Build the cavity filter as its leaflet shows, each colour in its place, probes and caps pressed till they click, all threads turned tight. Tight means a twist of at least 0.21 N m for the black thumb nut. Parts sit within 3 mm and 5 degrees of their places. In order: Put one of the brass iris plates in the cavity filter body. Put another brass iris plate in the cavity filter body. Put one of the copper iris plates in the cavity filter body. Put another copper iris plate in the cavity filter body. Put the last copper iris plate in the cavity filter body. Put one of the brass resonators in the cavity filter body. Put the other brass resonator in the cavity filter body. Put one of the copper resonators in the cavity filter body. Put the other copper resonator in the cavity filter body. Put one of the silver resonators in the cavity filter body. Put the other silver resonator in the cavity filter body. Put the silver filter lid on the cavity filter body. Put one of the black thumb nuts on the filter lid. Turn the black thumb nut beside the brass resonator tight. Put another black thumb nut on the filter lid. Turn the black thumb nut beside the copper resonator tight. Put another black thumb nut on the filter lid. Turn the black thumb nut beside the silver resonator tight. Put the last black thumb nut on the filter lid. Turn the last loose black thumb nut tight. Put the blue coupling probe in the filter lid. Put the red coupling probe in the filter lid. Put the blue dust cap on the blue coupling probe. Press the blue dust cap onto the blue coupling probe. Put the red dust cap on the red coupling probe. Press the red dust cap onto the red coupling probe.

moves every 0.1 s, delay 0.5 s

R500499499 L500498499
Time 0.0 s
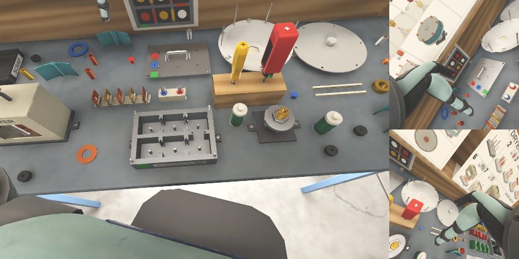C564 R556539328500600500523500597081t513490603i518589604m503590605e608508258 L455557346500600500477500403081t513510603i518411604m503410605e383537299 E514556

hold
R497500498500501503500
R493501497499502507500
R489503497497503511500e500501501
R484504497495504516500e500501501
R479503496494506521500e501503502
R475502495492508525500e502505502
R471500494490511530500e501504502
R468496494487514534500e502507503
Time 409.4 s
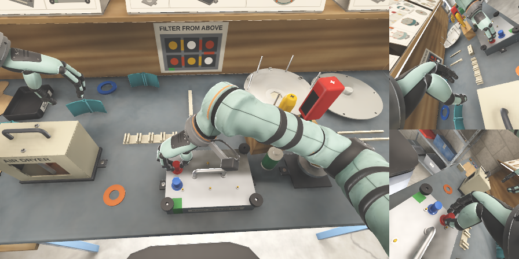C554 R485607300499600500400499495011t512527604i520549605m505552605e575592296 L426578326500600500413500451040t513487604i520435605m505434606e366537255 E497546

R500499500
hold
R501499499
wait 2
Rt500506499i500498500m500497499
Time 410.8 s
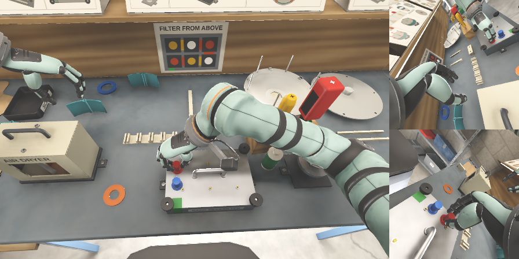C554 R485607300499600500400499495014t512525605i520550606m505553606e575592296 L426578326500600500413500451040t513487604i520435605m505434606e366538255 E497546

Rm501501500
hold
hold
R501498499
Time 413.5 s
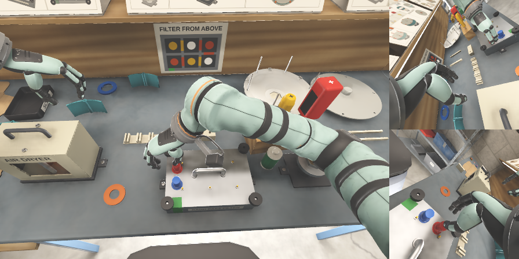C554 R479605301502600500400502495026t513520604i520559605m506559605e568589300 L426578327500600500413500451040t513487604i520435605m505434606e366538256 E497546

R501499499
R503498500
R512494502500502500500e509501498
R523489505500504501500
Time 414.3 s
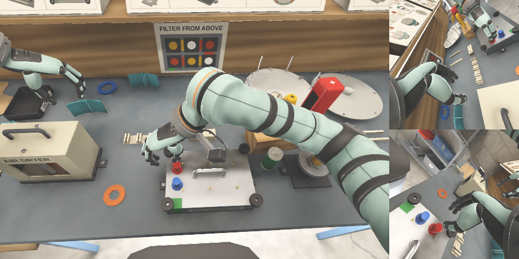C554 R480600300500600500400500495027t513520604i520559605m506559605e569586301 L426578326500600500413500451040t513487604i520435605m505434606e366538255 E497546

R545482511500508500500
R546483510500508500500
R547484508500508499500e536486477
R548486505499508499500e534487473
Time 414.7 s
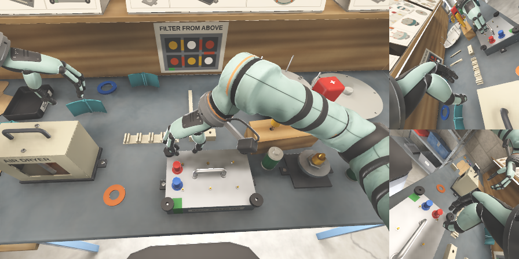C554 R493594304499600500400499503027t513519604i520559605m506559605e582582299 L426578326500600500413500451040t513487604i520435605m505434606e366537255 E497546

R549487502499508499500e534486469
R549488500500508499500e532486465
R548489498500508499500e531486461
R548490495500508499500e526486459
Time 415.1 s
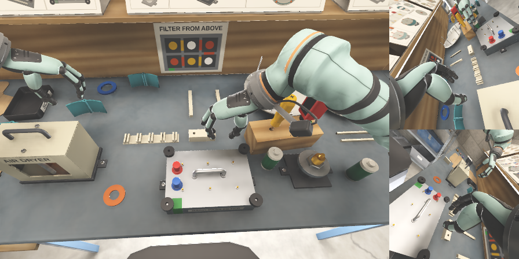C554 R513587310499600501401499516027t513519604i520559605m506559605e600575291 L426578326500600500413500451040t513487604i520435605m505434606e366538255 E497546

R544492493500507500500
R538494492500506500500
R527496493499505499500
R516497495499503499500
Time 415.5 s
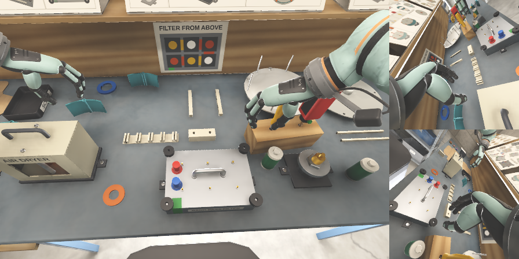C554 R534581311500600500404500528027t513519604i520559605m506559605e615569276 L426577326500600500413500451040t513487604i520435605m505434606e366537255 E497546

R508498498
R502498499500501500500
hold
hold
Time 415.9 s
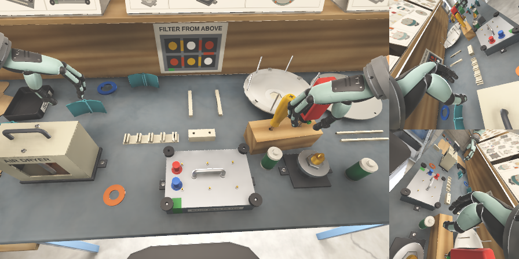C554 R553578309499600501408499538027t513519604i520559605m506559605e625565258 L426578327500600500413500451040t513487604i520435605m505434606e366538255 E497546

hold
hold
hold
hold
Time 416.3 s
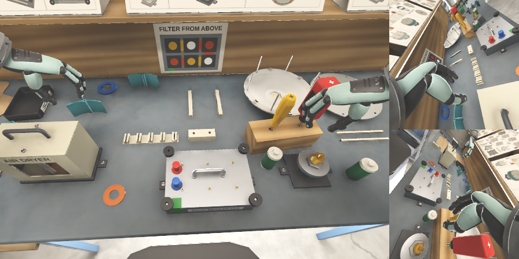C554 R558577308500600500409500541027t513519604i520559605m506559605e627564254 L426578327500600500413500451040t513487604i520435605m505434606e366538255 E497546

hold
hold
hold
hold
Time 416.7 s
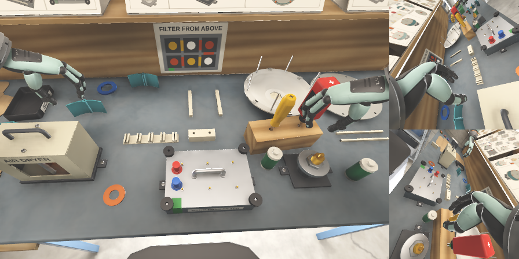C554 R557577308500600500409500541027t513519604i520559605m506559605e627564254 L426578327500600500413500451040t513487604i520435605m505434606e366538255 E497546

hold
hold
hold
hold
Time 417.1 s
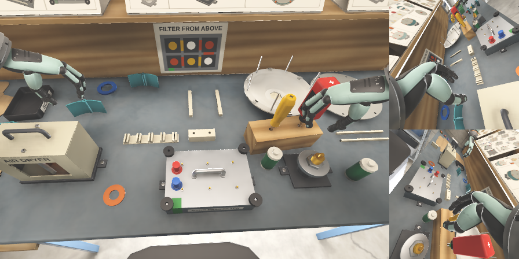C554 R557577308500600500409500541027t513519604i520559605m506559605e627564254 L426578327500600500413500451040t513487604i520435605m505434606e366538255 E497546

done
